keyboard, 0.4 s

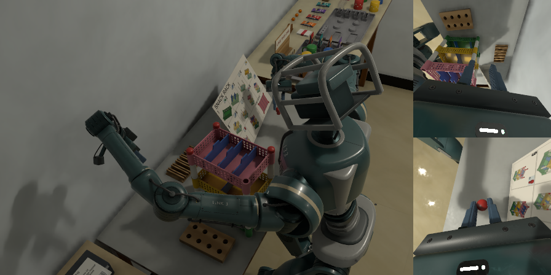R 209 1126 1307, -4 85 -53, -100 1 10, 23. L -312 873 827, 29 93 24, -64 0 77, 34. Base. Camera 1291, -7 70 71, 99 10 0

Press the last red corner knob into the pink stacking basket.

R> a80 r44 s31 q2 x23
